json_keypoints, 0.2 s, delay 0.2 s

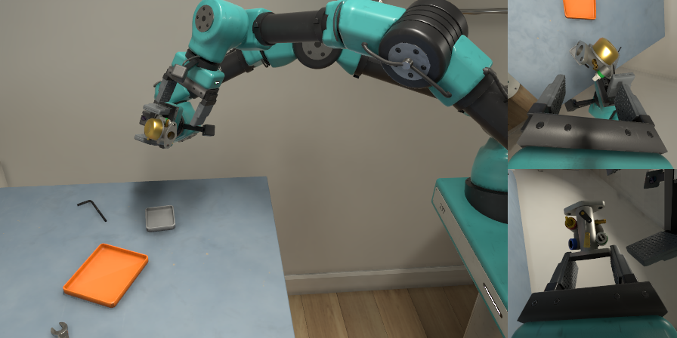R 825 -163 239, 28 83 48, -33 -38 86, 54. L 756 -159 279, 44 12 -89, 76 -58 30, 80. Camera 675 836 813, -6 -82 -57, -100 6 1
{"right": {"points": [791.4, -263.4, 182.1, 837.2, -149.3, 207.3, 812.7, -177.3, 271.0]}, "left": {"points": [703.9, -173.7, 385.5, 794.6, -188.5, 293.4, 718.4, -130.2, 263.7]}}

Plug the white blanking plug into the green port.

{"right": {"points": [791.4, -263.3, 182.3, 835.6, -151.1, 212.0, 814.4, -175.5, 267.1]}, "left": {"points": [711.3, -166.2, 392.9, 809.7, -158.4, 308.1, 720.1, -144.9, 264.9]}}
